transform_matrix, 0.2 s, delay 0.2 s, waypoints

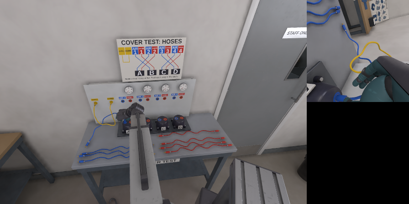R 516 -498 1002, 29 -50 -81, 86 50 -1, 30, tips 22 26 123, 21 68 123, 4 74 123, -12 75 119, -29 74 108. Base. Head -64 35. Camera -8 89 1696, 35 -74 -58, -90 -43 0
matrix: -0.414 0.864 0.288 0.516 0.701 0.504 -0.505 -0.498 -0.581 -0.007 -0.814 1.002; gripper: 0.030; thumb: 0.022 0.026 0.123; index: 0.021 0.068 0.123; middle: 0.004 0.074 0.123; ring: -0.012 0.075 0.119; little: -0.029 0.074 0.108
base: 0.000 0.000 0.000
head: -1.123 0.615

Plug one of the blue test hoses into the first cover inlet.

matrix: -0.411 0.863 0.295 0.516 0.697 0.506 -0.508 -0.496 -0.587 -0.003 -0.809 1.005; thumb: 0.022 0.025 0.123; middle: 0.004 0.074 0.122; ring: -0.013 0.073 0.119; little: -0.028 0.076 0.108
base: 0.000 0.000 -0.001
head: -1.119 0.616
